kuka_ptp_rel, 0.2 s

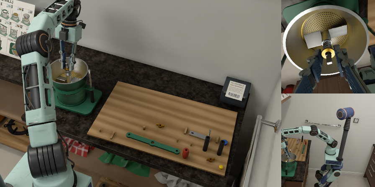R joints -38 49 -32 58 27 97 9, 524 238 1025, -31 -2 -95, 3 -100 1, 27. Torso joints 337. Base. Camera -432 -477 2013, 66 25 -71, 38 -92 2

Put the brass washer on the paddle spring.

PTP_REL {A1 -0.04, A2 0.19, A3 0.11, A4 0.51, A5 0.02, A6 -0.66, A7 -0.13}
GRIP(0.9)
